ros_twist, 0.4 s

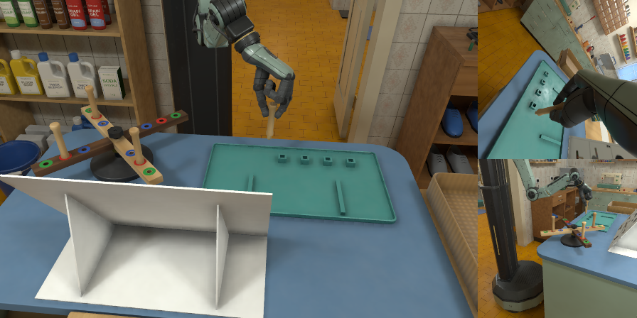R 610 51 999, 28 -15 -95, 50 86 1, 1, tips 20 42 148, 22 72 150, 8 54 76, -13 50 68. Camera 1379 -249 1480, -76 21 -61, 27 96 0

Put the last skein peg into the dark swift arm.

twist: {linear: {x: -0.127, y: -0.249, z: 0.050}, angular: {x: 0.01, y: -0.01, z: -0.62}}
gripper: {position: 0.000}
thumb: {thumb_x: 0.000, thumb_y: 0.000, thumb_z: 0.000}
index: {index_x: 0.000, index_y: 0.000, index_z: 0.000}
middle: {middle_x: 0.000, middle_y: 0.000, middle_z: 0.000}
ring: {ring_x: 0.000, ring_y: 0.005, ring_z: -0.001}
